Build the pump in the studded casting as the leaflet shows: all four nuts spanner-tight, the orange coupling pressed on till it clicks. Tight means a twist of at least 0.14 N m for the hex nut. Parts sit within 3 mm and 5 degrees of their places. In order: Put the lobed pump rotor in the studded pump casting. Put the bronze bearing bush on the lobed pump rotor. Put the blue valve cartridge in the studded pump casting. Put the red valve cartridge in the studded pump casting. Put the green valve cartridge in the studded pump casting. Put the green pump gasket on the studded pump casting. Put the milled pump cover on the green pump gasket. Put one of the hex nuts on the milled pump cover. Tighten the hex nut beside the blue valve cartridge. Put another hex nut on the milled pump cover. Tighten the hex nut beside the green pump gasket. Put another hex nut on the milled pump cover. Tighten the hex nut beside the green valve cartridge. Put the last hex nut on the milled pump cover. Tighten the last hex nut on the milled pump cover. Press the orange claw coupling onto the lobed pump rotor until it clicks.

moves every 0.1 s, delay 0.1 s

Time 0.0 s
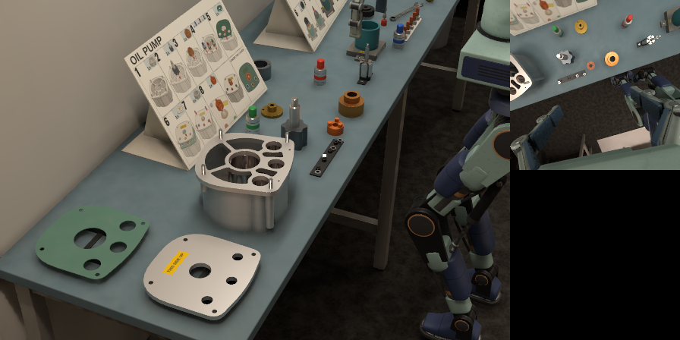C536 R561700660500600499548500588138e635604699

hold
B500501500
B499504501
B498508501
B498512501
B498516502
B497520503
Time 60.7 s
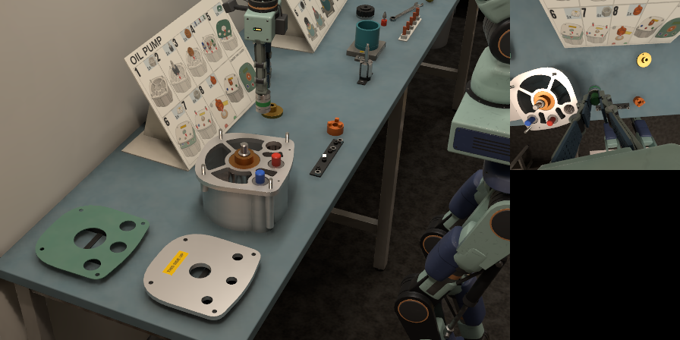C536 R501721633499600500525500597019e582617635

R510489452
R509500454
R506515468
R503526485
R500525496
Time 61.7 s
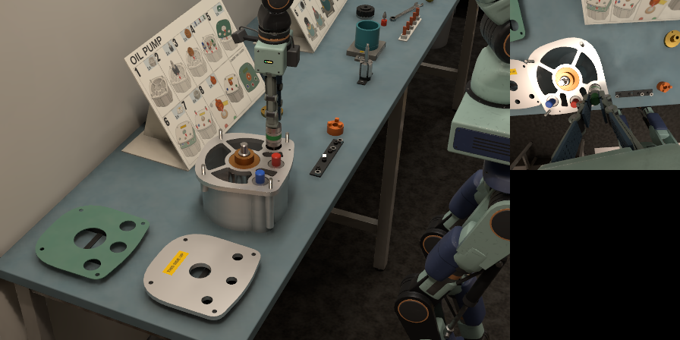C536 R506727608500600499525501597019e582617626

hold
R500501499
R501503499
R501504499
R500505500
R500506500
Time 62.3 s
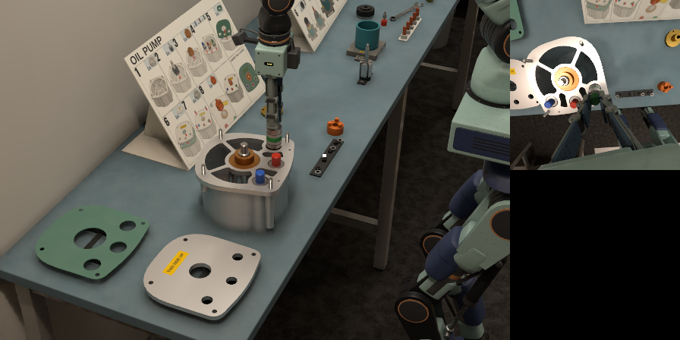C536 R506728607500600499525501597019e582617626

R500506500
R500503500
hold
hold
R500504500
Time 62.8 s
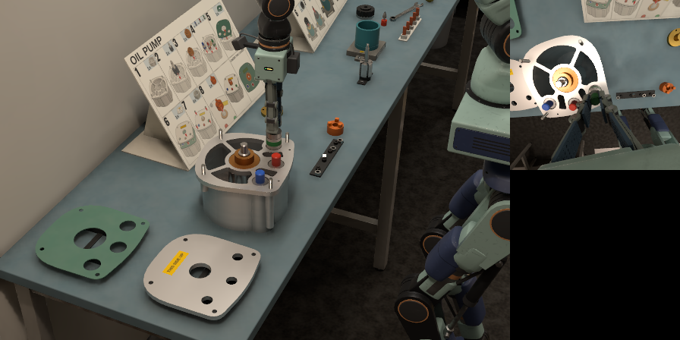C536 R506730608500600499525501597019e581618626

R500509500
R500515500
R500518500
R500516500
R500511500
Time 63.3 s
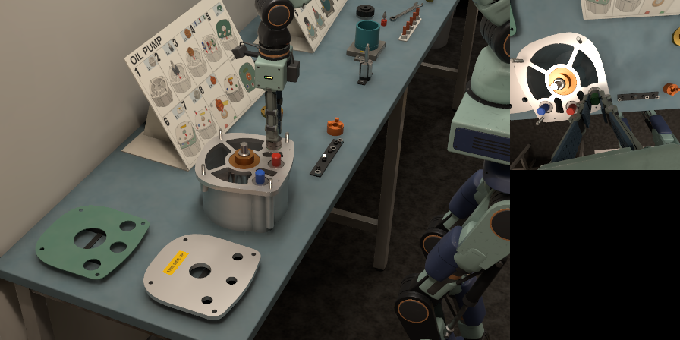C536 R506736608500600499525501597019e578620625

R500506500
R500504500
R500502500
R500501500
hold
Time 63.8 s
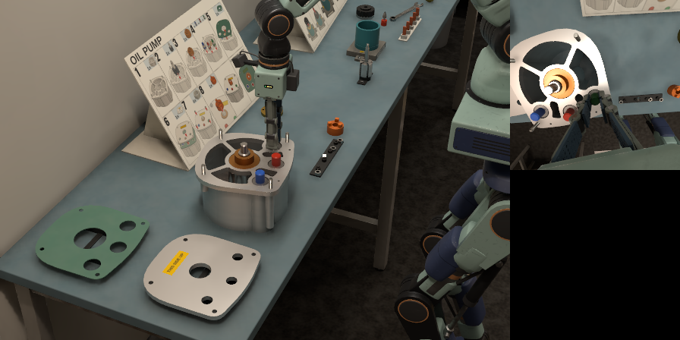C536 R506740608500600499525501597019e577621625

hold
R500501500500500500510
R500501500500500500508
hold
hold
R501497500
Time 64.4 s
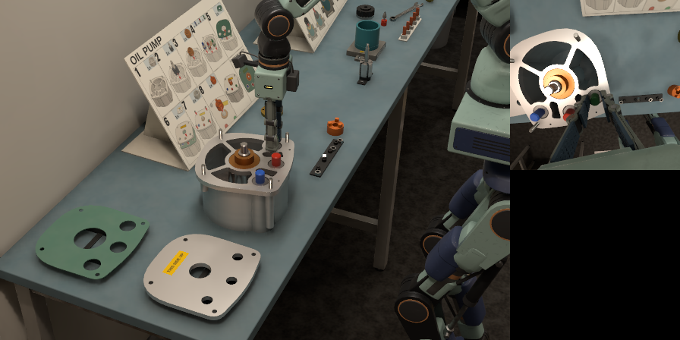C536 R506741608500600500525500597027e576622625

R501491500
R500482500
R500473500
R499472500
R500480500
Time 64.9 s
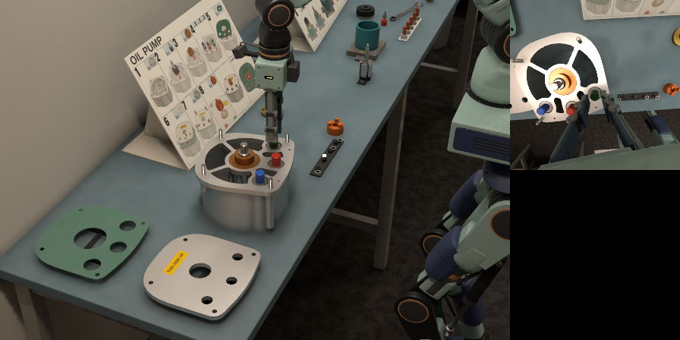C536 R506733608500600499525501597027e580619626

R500488500
R500495500
hold
hold
hold
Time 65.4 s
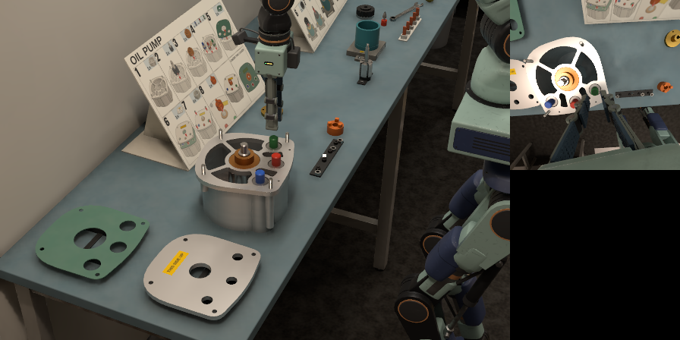C536 R506727608500600499525501597027e582617626

hold
B500501500
B500503500
B500507500
B500511500
B500515500
B500519500
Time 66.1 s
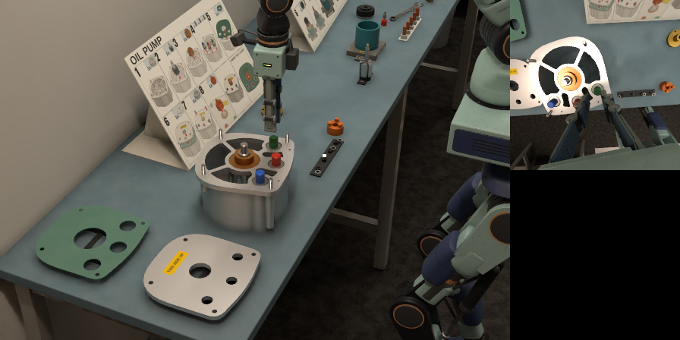C536 R505727605500600499525501597027e581617623

B500522500
B501525500
B501528500
B500530500
B500532500
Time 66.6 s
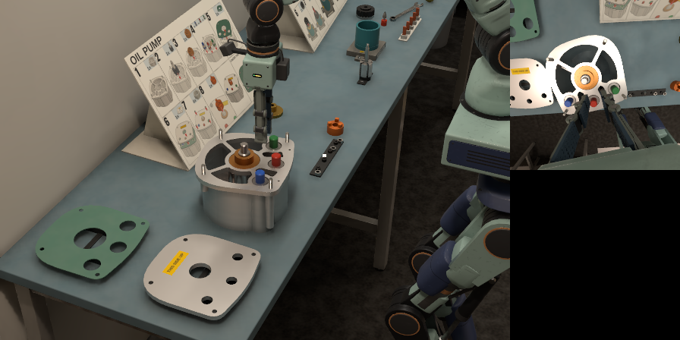C536 R500727594500600499525501597027e575617612

B500534500
B501536500
B501537500
B500538500
B500539500
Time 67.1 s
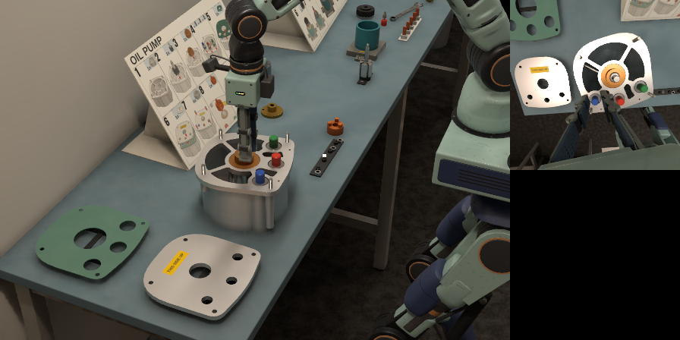C536 R491727577500600499525501597027e567617595

B500538500
B501539501
B501538501
B500537500
B500534500
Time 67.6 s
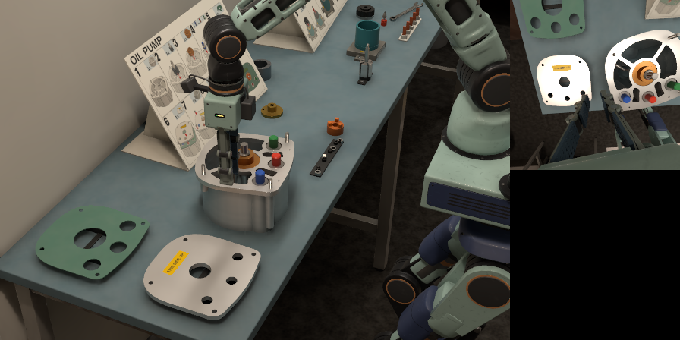C536 R482727558500600500525501597027e558617576

B500534500
B501531500
B501529500
B500526500
B500523500
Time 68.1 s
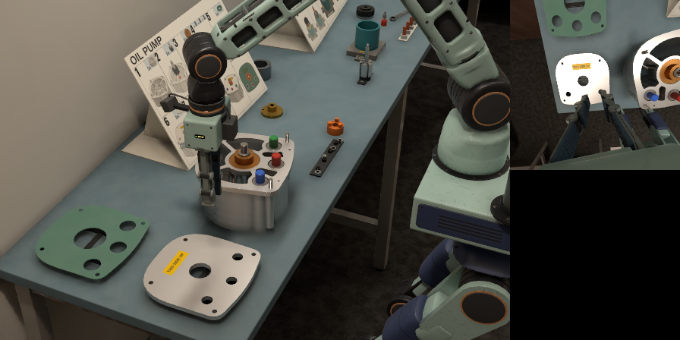C536 R475727542500600500525500597027e551617560

B500521500
B500517500
B500514500
B500509500
B500506500
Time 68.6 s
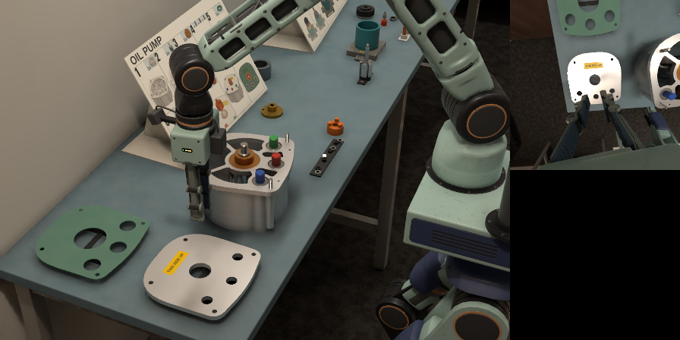C536 R470727532500600500525500597027e546617551

hold
hold
hold
R500493500
R499485500500499500500
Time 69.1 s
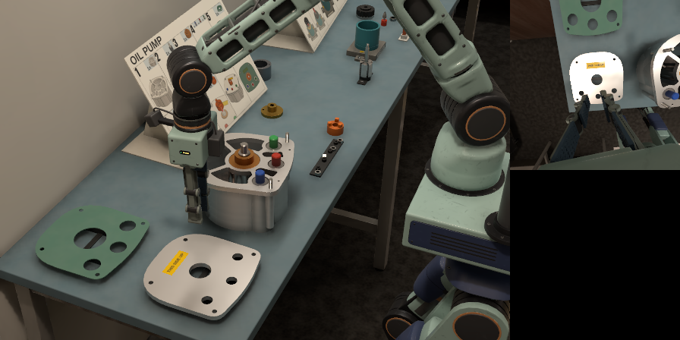C536 R470727531500600499525501597027e546617549

R497472502500495500500
R491467505501489500540
R477481512501477500540
R464504519502466500540
R458523523502465499540
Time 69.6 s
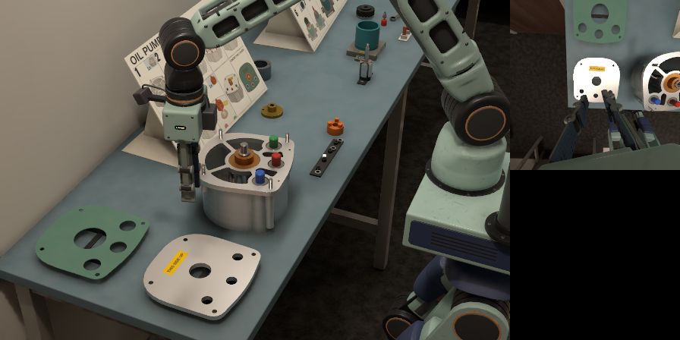C536 R465715533499600500506500600038e546617551

R458531523502468500533
R460533522501470501500
R459534522501470502500
R460535521501470502500
R462536519501470502500
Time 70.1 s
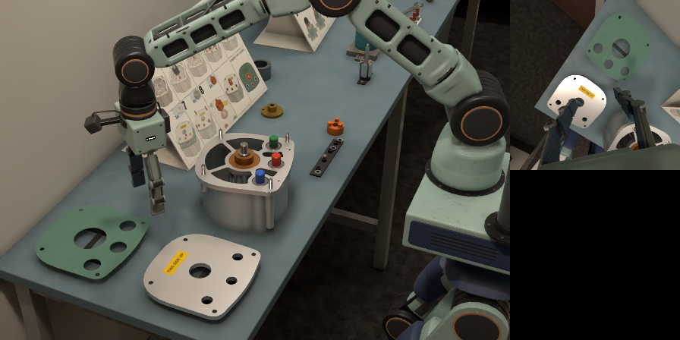C536 R443730545498600503448497585084e527635558

R465540518501470502500
R470545516501472503500
R479546510501478503500
R488543506501485502500
R494533501500492502500
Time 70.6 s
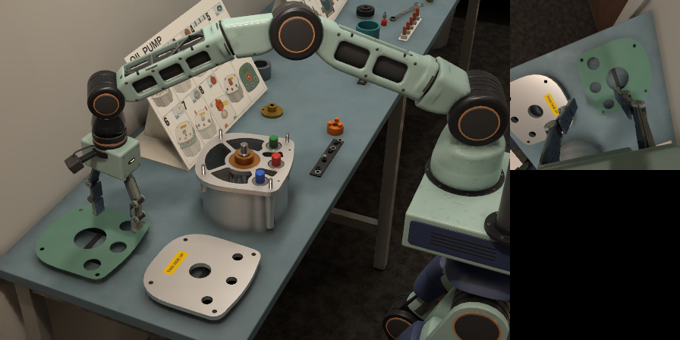C536 R426752554495600502413494549084e513657563

R498520500
R500509500
hold
R500501500500500500500
hold
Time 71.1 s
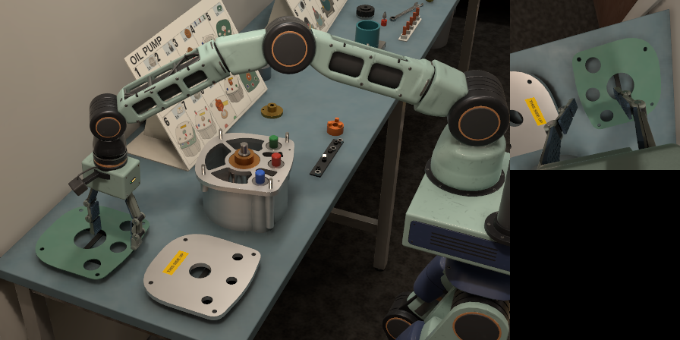C536 R425762555493600502410493542084e511663563

hold
R500504499
R501508498
R501510499
R500510499
R500510500
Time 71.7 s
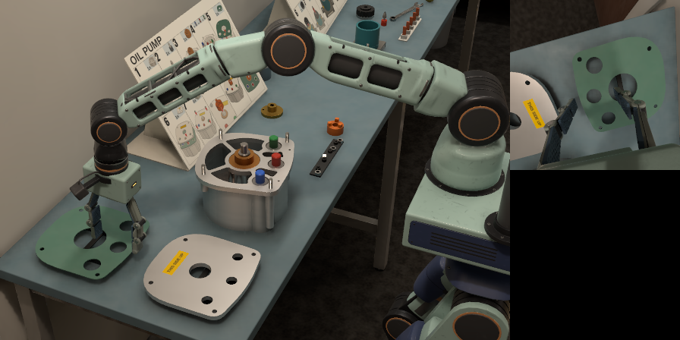C536 R425765554493600502410493542084e511664563

R500509500
hold
R500501500
R500500500500500500481
hold
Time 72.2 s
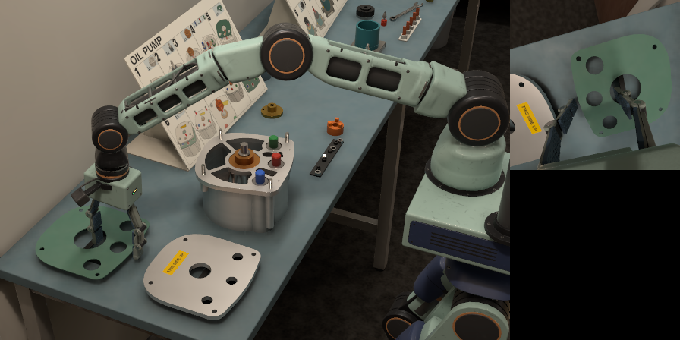C536 R425768554493600502410493542084e510666563

hold
hold
hold
hold
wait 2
R500494500
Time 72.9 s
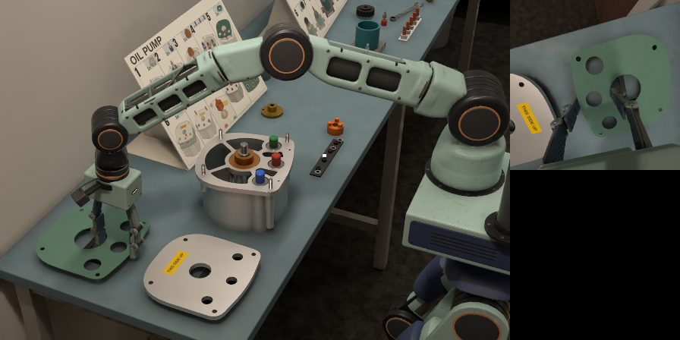C536 R425769554493600502410493542069e510666563

R500485500
R500471500500499500500
R502459501
R508452504501499500500
R515450507501498500500
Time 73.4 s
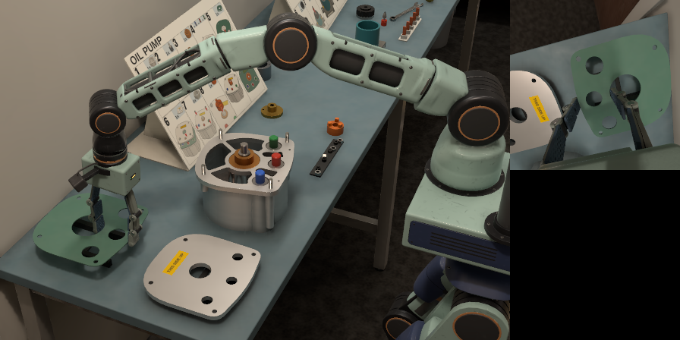C536 R425757555494600502409493542069e512660563

R525454511500497500500
R532459514
R539466517500497499500
R543472519500496499500
R546480520500497499500
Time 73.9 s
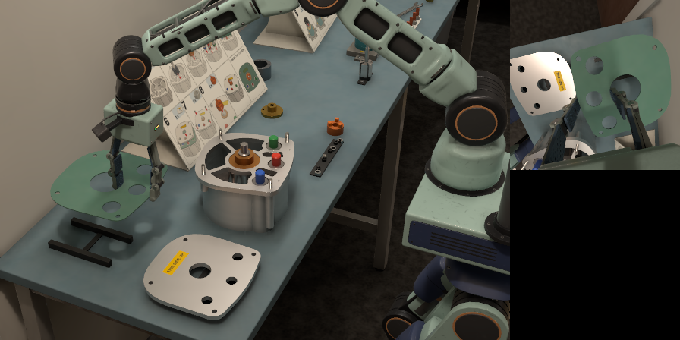C536 R439734561492600502407492537069e527636569

R548484521500498499500
R549487521500497499500
R550488522500497499500
R549489522499497499500
R549489522500497499500
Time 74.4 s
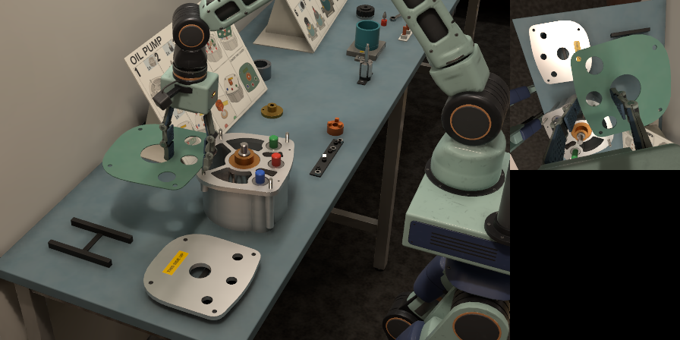C536 R465725572492600502406492532069e549617573

R548488521500498499500
R548489521500498499500
R549492522500497499500
R550496522500497499500
R544510519500497499500
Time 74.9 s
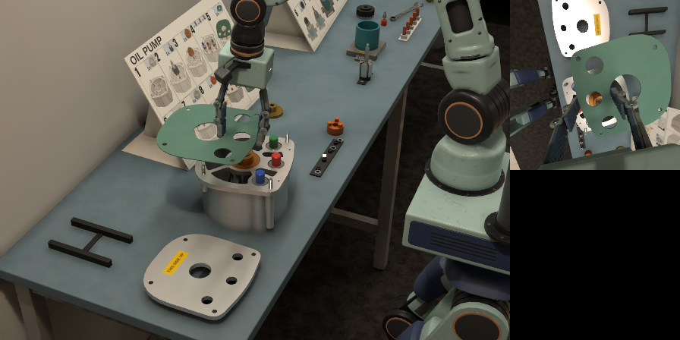C536 R492720584492600501404492527069e572606570

R534525515500497499500
R519531509
R508530504
R501522501
R499513500
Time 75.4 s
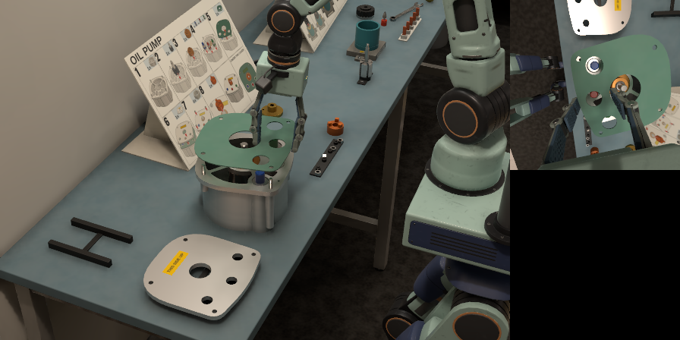C536 R507732591493600501403493523069e576605571

R500505499
hold
R500500500
hold
hold
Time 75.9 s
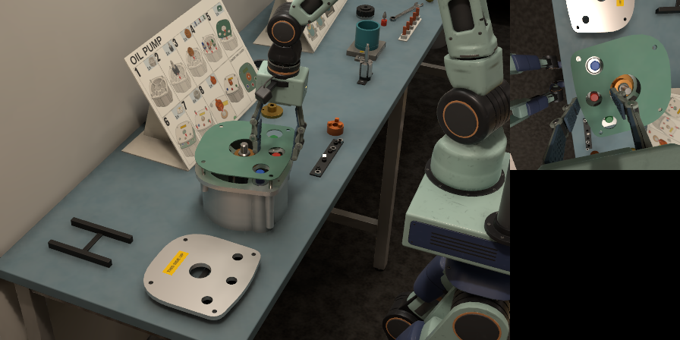C536 R507735591493600501403493523069e574606573

hold
R500501500500499500500
R499502500
R499503500
R500504500
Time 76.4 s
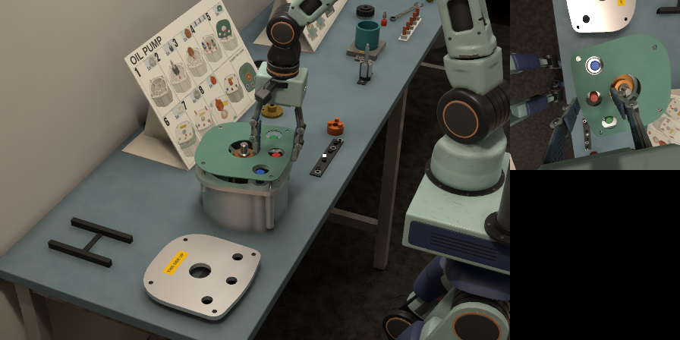C536 R506736591493600501403493522069e573606573

R501505500
R501505500
R501506500
R500506500
R500506500
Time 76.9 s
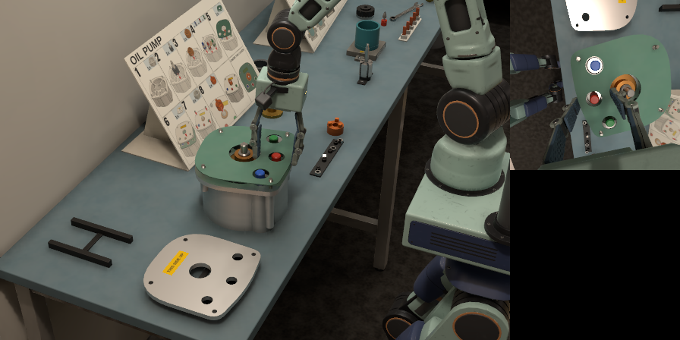C536 R507739591493600501403493523069e572607574

R500505500
R500503500
hold
hold
R501500500501500500510
R502500500500500500507
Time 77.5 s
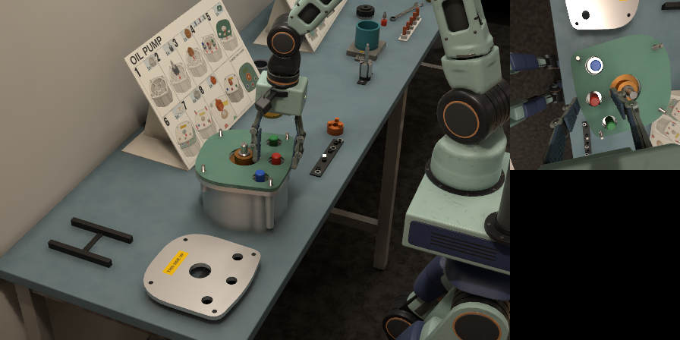C536 R507741591493600501403493523069e570608575

R502500499
hold
hold
hold
R501500500
hold
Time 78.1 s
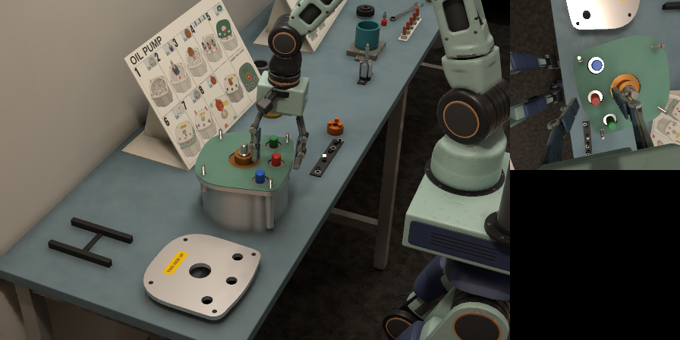C536 R507741591493600501403493522076e570608575

hold
hold
R500494500
R500486500
R500473500
R499462499
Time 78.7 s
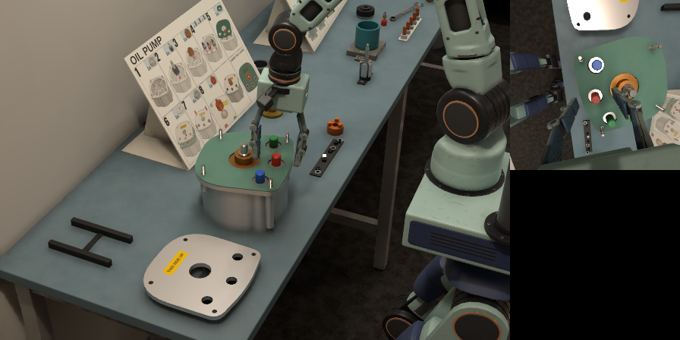C536 R507738591493600501403493523076e572607574

R497457491501501501500
R493461481501502501516
R487477467501503502500
R482498457500504502500
R480511453500505502500
